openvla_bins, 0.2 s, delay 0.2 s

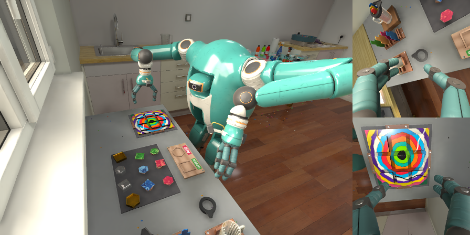R -178 -101 997, -11 87 49, -91 11 -40, 94, tips 0 -56 146, 12 55 147, -12 55 146. L 137 164 560, -30 95 14, 4 -13 99, 52, tips 0 35 145, 12 -34 146, -12 -34 146. Base. Camera 598, 6 -84 -54

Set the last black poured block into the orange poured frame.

129 128 128 128 128 128 191 128 128 128 128 128 128 128 128 128 128 128 128 128 128 128 105 128 128 128 128 128 128 128 128 128 128 128 128
